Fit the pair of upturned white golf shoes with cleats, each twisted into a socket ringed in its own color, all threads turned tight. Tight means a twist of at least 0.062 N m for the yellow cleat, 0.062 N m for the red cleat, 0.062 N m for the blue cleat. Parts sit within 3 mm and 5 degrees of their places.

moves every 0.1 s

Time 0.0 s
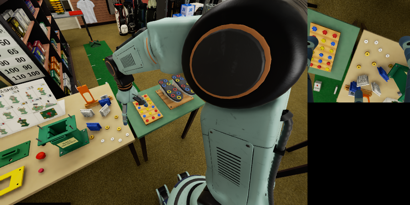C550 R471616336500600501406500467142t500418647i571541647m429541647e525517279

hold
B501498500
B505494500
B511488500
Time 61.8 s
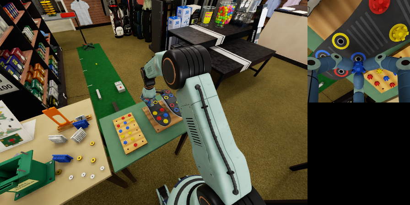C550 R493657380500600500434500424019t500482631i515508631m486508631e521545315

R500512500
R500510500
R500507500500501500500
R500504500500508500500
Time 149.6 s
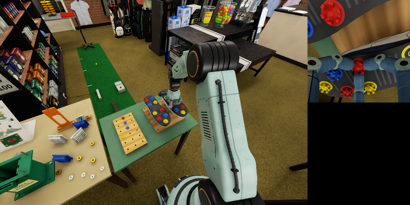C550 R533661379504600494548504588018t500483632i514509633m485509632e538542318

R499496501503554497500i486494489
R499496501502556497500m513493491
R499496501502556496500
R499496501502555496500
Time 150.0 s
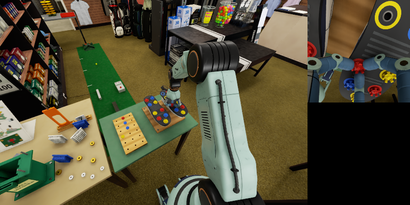C550 R533661379504600494597498524018t500483632i514509633m486510633e538542318

R499496501503555496500
R499496501503555496500i486494488
R499496501502551496500m512491490
R499497501501533498500i484496488m511489490
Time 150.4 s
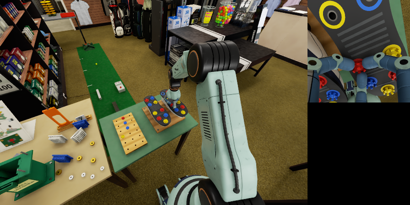C550 R533661379504600494587494451018t500484631i516506633m488514633e538542318

R499497500501512499500i483498488m510486489
hold
Rt500506496i482500488m509484488
Rt500504498i488497492m509490492
R499495500503500502500t500502499i495500497m503495497
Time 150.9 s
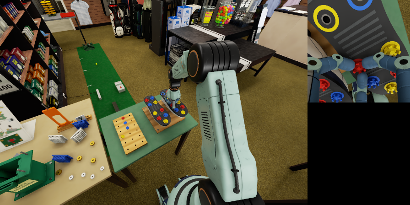C550 R533661379504600494585494447018t500484631i516505633m488514633e538542318

R498491499506499504500t500499500i501501500m499501500
R493484497505489503500t500496500i503502500m497502500
R486480494502477501500t500494501i505502500m496503500
R476480491500468500500t500493501i506505500m492501500
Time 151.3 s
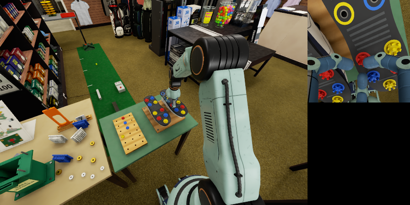C550 R530655379500600501593500462024t500481631i518507633m486516633e538536313

R465481487499463500500m493498500
R456484483499462501500i502504500
R450487481500462501500t500498500m498498499
R448491481500462500500
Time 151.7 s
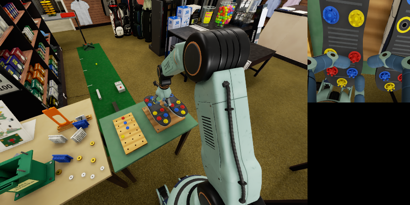C550 R512648372500600500598500518033t500476632i522512633m479514633e531532306

R448495480500461500500
R447498480499461501500m499499500
R448501480499462501500
R448505481500463501500
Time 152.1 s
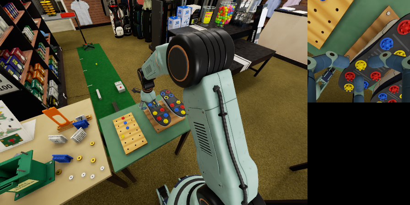C550 R489646363500600500571500570034t500475632i522512633m479513632e521532302

R448509481500462501500
R449514480499461500500
R451519481499462500500
R455527483500462501500
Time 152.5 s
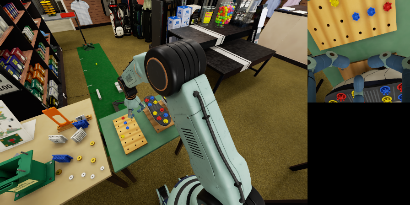C550 R467652354501600500521500598034t500475632i522512633m478512632e509537302

R460535485500461502500
R471542489500462501500
R481546493500462501500
R491541496500462501500
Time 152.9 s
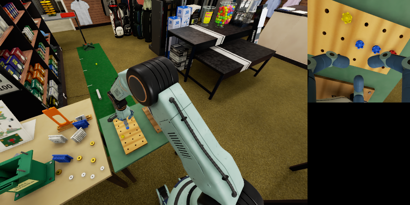C550 R454670349501600500464500593034t500475632i522512633m478512632e498549305

R496534498500462501500
R499523499500468501500
R500514500500476500500
R500507500500486500500
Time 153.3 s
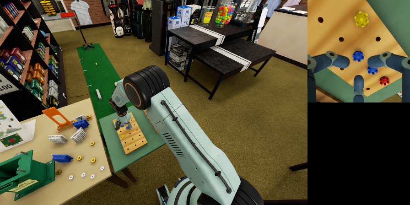C550 R452681349500600500425500566034t500475632i522512633m478512632e495556308

hold
hold
R500499500500500500500
hold
R500504500
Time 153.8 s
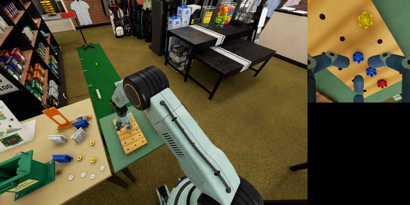C550 R452681349500600500422500563034t500475632i522512633m478512632e495556308

R500513500
R500517501
R500515501
R500511500
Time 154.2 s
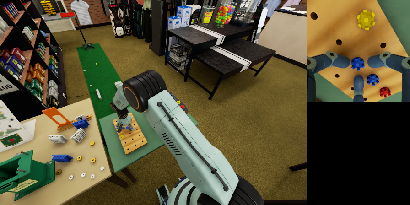C550 R452688349500600500422500563034t500475632i522512633m478512632e493560309

R500508499
R500505500
R500502500
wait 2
Rt500505501i496498501m504498501
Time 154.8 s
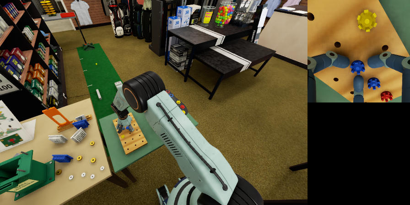C550 R452689349500600500422500563034t500475632i522512632m478512632e493562310

Ri496498500
Ri496498500m504498500
Rt500504500i496498500m504498500
Ri496498500m504498500
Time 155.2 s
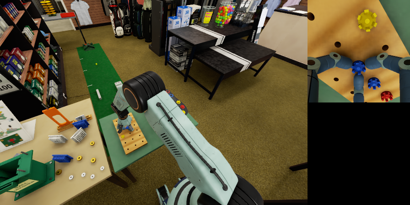C550 R452689349500600500422500563024t500480633i517510632m483510632e493562310

Rt500503500i496498500m504498500
Rt500498500i501500500m502499500
Rt500502498i496498498m503498498
Rt500505496i492496495m507496495
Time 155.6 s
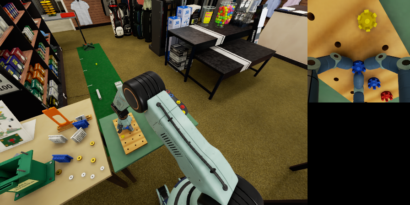C550 R452689349500600500422500563021t500480633i516509632m485509632e493562310

Rt500508495i489494493m510494493
R500499500t500507496
R500495500
R500488500500497500500i491495494
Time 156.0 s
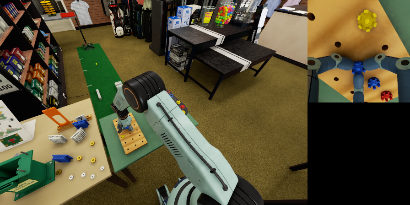C550 R452688349500600500422500563018t500482631i515508632m486508631e493561310

R501479500500491500500
R503470502500487500500
R506460505500486500500
R514454510500485500500
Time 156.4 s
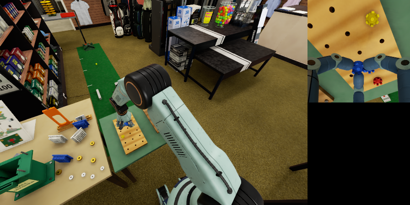C550 R454676350500600500413500549018t500482631i515508632m486508631e497552307

R524452517499485500500
R534457524499486500500
R542465529500486500500
R547474532500486500500
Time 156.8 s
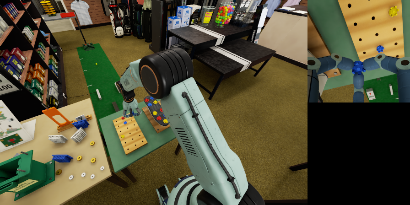C550 R467657359500600500404499529018t500482631i515508632m486508631e509541306

R550481533500485500500
R551488534500485500500
R552491536500486499500
R551494535500486499500
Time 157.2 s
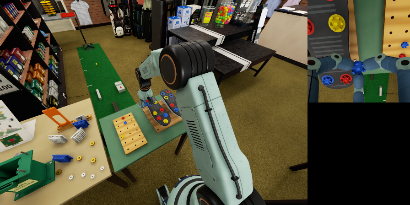C550 R487651372499600500400499510018t500482631i515508632m486508631e520539310

R552496535500485500500
R552499535500486500500
R552501535501486499500
R551502534501485500500
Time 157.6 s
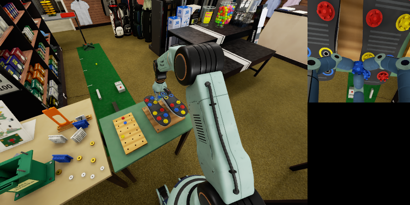C550 R513650390500600500401500485018t500482631i515508632m486508631e530544318

R546504531501486500500
R539505527501486500500
R532506522500485499500
R523505516500485499500
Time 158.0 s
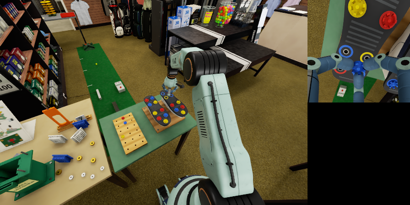C550 R530652402500600499407500464018t500482631i515508632m486508631e538552325

R515504510501486500500
R508503505501490500500
R503501502501495500500
hold
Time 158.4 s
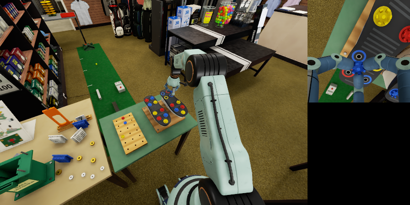C550 R535653405500600500413500450018t500482631i515508632m486508631e540554327

hold
hold
R499508499t500508496i489493492m510493493
R499515498
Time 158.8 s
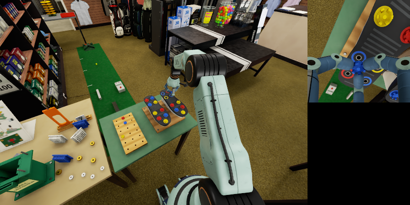C550 R534655404500600500413500450018t500482632i515508632m486508631e540554327

R500515499
R500512500i488493491m511493492
R500510500
R500508500500501500500
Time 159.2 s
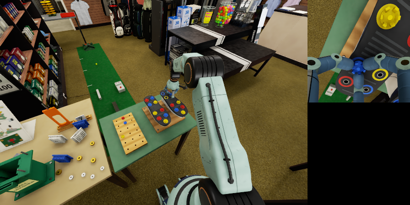C550 R534661404500600500413500450018t500482632i515508631m486508631e540557328

R500504500500508500500
R500501500500516500500
R500499500499526500500
R500497500499536500500
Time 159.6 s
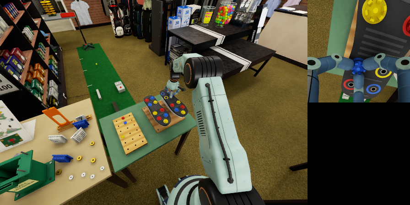C550 R534661404500600500402500479018t500482632i515507631m486508631e540557328

R500497500500545499500
R500497500500552499500
R500497500500555500500
R500498500500555500500
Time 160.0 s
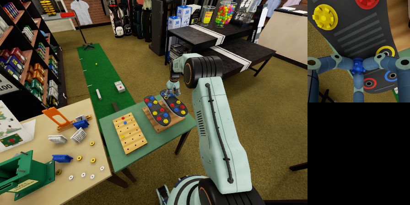C550 R534661404500600500410500544018t500482632i515507631m486508631e540557328

R500498500500555499500
R499498500500555499500
R499498500500555500500
R499498500500555500500
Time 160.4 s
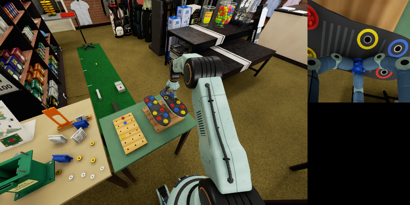C550 R534661404500600500482500598018t500482632i515507631m486508632e540558328

R499498500500555500500
R499498500500555500500
R499498500500555500500i488494492m510492492
R499498500500555500500
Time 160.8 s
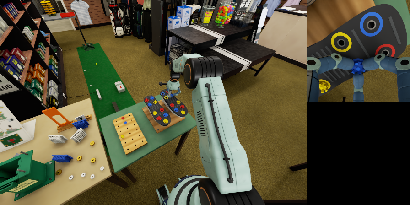C550 R535661404500600500552500585018t500482632i514508631m485508632e540558329

R498498500500555499500
R498498500500556499500
R499497501500556500500
R499497501500551500500
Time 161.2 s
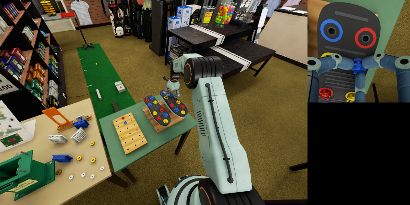C550 R535661404500600500599500510019t500482632i516505632m487511632e540558329

R499498501500533499500i486497491m509488491
hold
R499498501501502500500t500508495i485501491m507484490
hold
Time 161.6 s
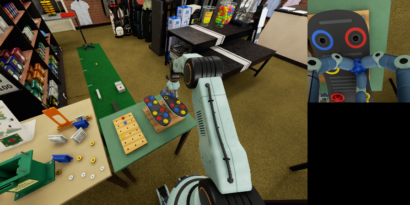C550 R535661404500600500600500492018t500483632i516503632m488513632e540558329

hold
R498496501t500506496i490498493m507489492
R498492500500499500500t500502499i496500498m502495498
R494484497500490500500t500499500i501500500m499500500
R489477492500481500500t500496500i503502500m497502500
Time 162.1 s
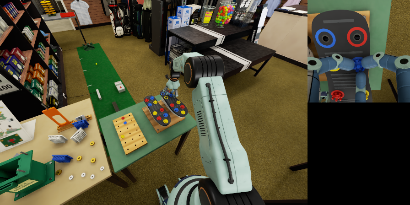C550 R534658404500600500600500498017t500483632i516504632m487511632e540556327

R480476484500477500500t500492500i507504500m493505500
R472478477500476501500t500494501i506506501m493502501
R464480470500476501500i503506501m494500501
R458483465500476500500m497498500
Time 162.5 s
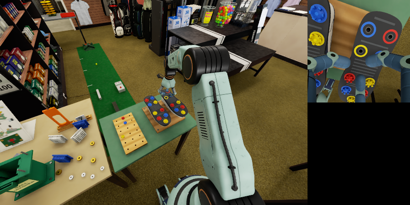C550 R522648395500600501595500533032t500476633i522509632m481514633e535545319

R455487463499476500500t500499500i500503500m498499500
R455490463499476500500m499499500
R456493464499476500500
R455496463499476500500
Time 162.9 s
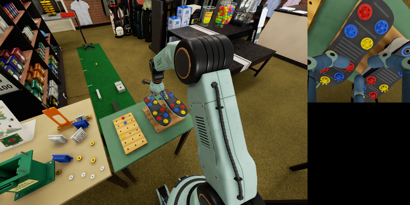C550 R503644378500600501576499565033t500475633i522512632m479513633e527535309

R455498463499477500500
R454500463500477501500
R454503462500476501500
R456505463499477500500
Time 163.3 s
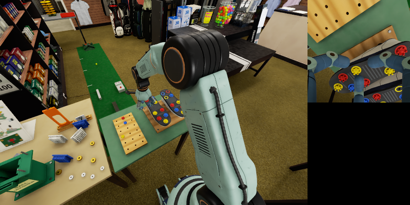C550 R483644362500600501549499587034t500475633i522512632m479513633e519532301

R455508463499477500500
R456512464499477501500
R456517464500476501500
R458522465500476500500
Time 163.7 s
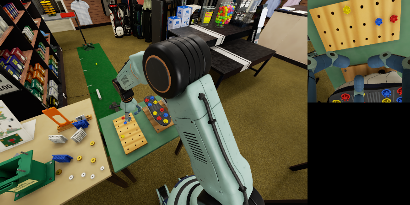C550 R463649346500600501515499599034t500475633i522512632m479513633e509533297

R462530468499476500500
R468537473499477501500
R476543480500477501500
R484545487500476501500
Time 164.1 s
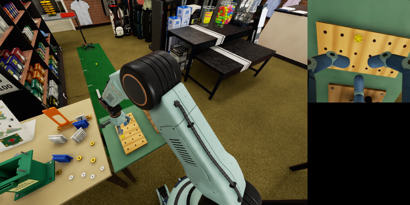C550 R449665334501600500479500598034t500475633i522512632m479513633e497541296

R491541493500476501500
R496533497500477501500
R499524499500477501500
R500515500500478501500
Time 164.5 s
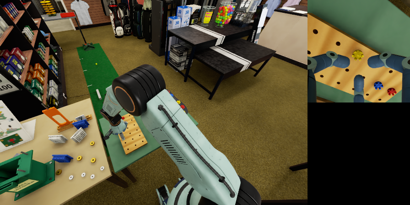C550 R447680332500600500446500584034t500475633i522512632m479513633e491551300

R501506500500487500500
hold
R500500500
R500500500500500500500
hold
R500501500
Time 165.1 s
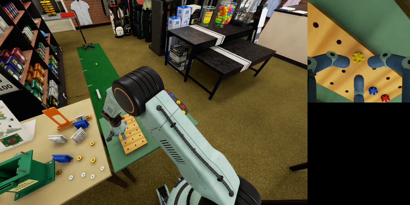C550 R447681332500600500436500577034t500475633i522512632m479513633e491552300

R500508500
R500516500
R500517501
R500514500
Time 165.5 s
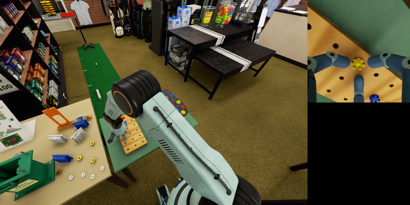C550 R447687332500600500436500577034t500475633i522512632m479513633e489555301

R500509500
R500506500
hold
hold
Rt500505500i496498500m504497500
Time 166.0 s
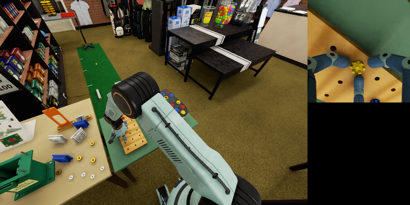C550 R447689332500600500436500577033t500475633i522512632m479512632e488557302

hold
Rt500505500
Rt500503500i496498500m504498500
R500501500t500503500i496498500m504498500
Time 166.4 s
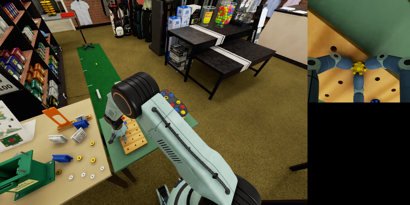C550 R447689332500600500436500577022t500481632i517510632m484509632e488557302

Rt500498500m504498500
Rt500499500i500500501m501500500
Rt500502498i496498497m504498497
Rt500506497i492496495m508496495
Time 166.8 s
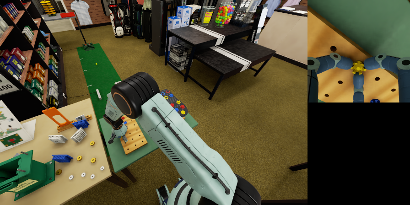C550 R447689332500600500436500577021t500480632i516509632m485508632e488557302

Rt500508496i490494493m510494493
R500500500m509495494
R500497500
R500492500500499500500
